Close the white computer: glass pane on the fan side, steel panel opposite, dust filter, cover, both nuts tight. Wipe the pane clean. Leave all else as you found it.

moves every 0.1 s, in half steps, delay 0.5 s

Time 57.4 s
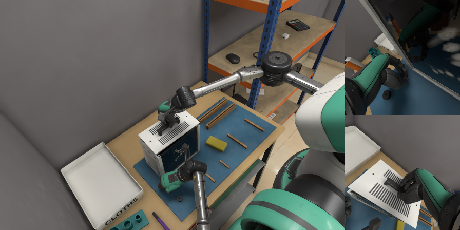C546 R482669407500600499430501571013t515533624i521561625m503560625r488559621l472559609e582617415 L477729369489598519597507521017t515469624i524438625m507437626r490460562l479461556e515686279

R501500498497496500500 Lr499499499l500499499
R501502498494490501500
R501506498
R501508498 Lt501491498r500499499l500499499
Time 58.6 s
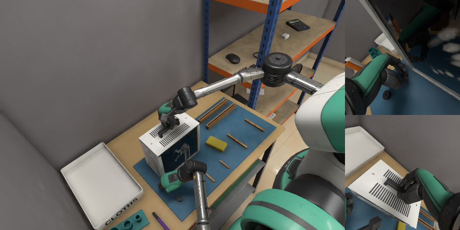C546 R482673406500600497426502567013t515533624i521561625m503560625r488559621l472559609e583619416 L477729369489598519597507521016t516470625i524439625m506437626r490458556l478458551e514686279

hold
R500498500
hold
R500498500
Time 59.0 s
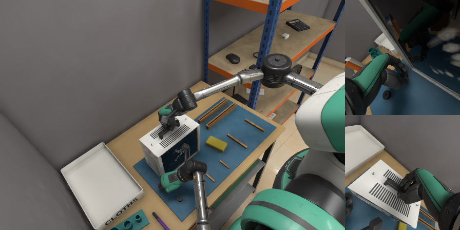C546 R482675406500600497426502568013t515533624i521561625m503561625r488559622l472559609e583620416 L477729369489598519597507521016t516470625i524439625m506437626r490458556l478458551e514686279

hold
hold
hold
Rt500510497i500494498m501498499 L501474496500502500500
Rt500503500i500498500m500499500r500499500 L502452491500504500500
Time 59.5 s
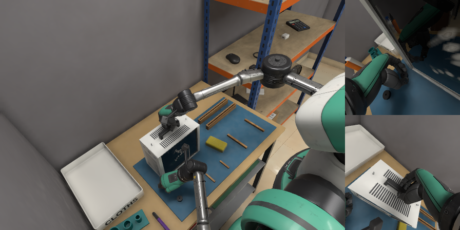C546 R482675406500600497426502568013t515533624i521561625m503561625r488559622l472559609e583620416 L477729369489598519597507521016t516470625i524439625m506437626r490458556l478458551e515686279

R500488500t500499500i500501500m500501500r500501500l500501500 L494444488497510500500
R500476500t500499500i500501500m500501500r500502500l500502500 L486452489497520500500t499490497i499500500m500508496r500499500
R500466500t500499500i500502500m500502500r500503500l500503500 L473456492496530502500
R500466500t500498500i500503500m500504500r500504500l500504500 L468464493494536501500r500499499
R500478500t500492500i500509500m500509500r500510500l500509500 L464464495494538501500i500501500
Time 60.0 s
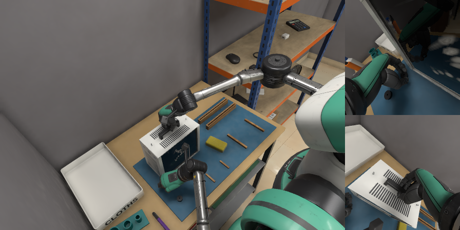C546 R482675406500600497426502568014t515532624i521562625m504561625r488559622l472559609e583620416 L477726368489598519598507521015t516469625i524441625m506437627r490458556l478458551e514686279

Rt500486500i500514500m500514500r500514500l498517500 L464464495494540501500m500509496e457466465
Rt500483500i500517500m500517500r500518500l500519500 L464462498494540501500t498490497e456462469
Rt500485500i500514500m501514500r500515500l500515500 L463462502494540501500m500510496
Ri500507500l502507500 L464462508494540501500t499489497
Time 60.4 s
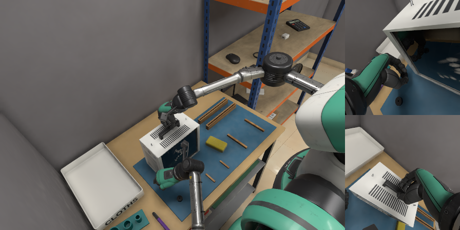C546 R482671406500600497426502568017t515531624i521563625m503562625r488561622l472561609e583619416 L475717366491598518599508508014t516468624i523441624m506436626r490457556l478458551e510683274

Ri500503500l501503500 L463460509496540502500
Rl501503500 L463458512496538502500
L462456517494538501500t499488497
L464454521494540501500
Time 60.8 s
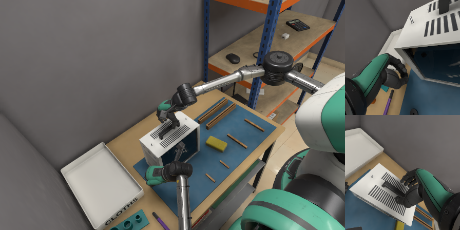C546 R482669406500600497426502568050t515515624i521581625m503580625r488580622l471581610e583617416 L466709365495599515597508477014t516468624i523442625m506436626r490457556l478458551e501677268

Rl500501499 L467454520494540501500
Rl499502499 L471452515494540501500
L474450511496540502500
Rl499503499 L479446501496540502500
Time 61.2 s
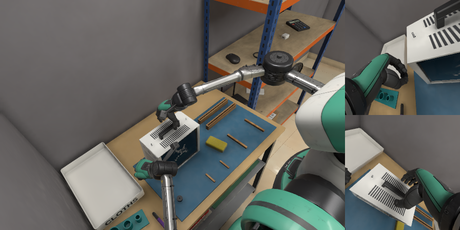C546 R482669406500600497426502568062t515508624i521585625m504585625r488586622l472588610e583617416 L459701367498599512587508451014t515468624i523442625m506436626r490457556l478458551e494670265

L484444495494540501500
L488442489494540501500
L494440485494540501500
L497442480494536501500
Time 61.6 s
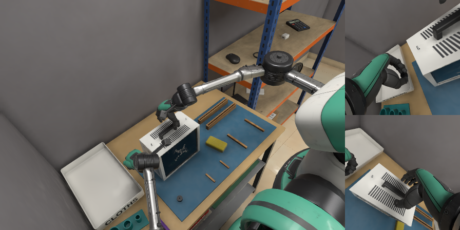C546 R482669406500600497426502568062t515508624i521586625m504585625r488586622l473587610e583617416 L453692371500600508569506428014t515468625i523442625m506436626r490457556l478458551e488664268

L500448480496532502500
L499460484496526502500
L500472490497518500500
L501486496
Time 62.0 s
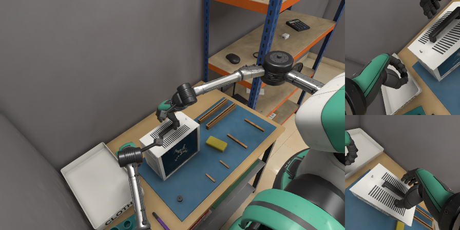C546 R482669406500600497426502568062t515508624i521586625m504585625r488586622l473587610e583617416 L449680370501600504546503411014t515468625i523442625m506436626r490457556l478458551e484657268

hold
hold
hold
Rt500499500i500501500m500501500l500501500
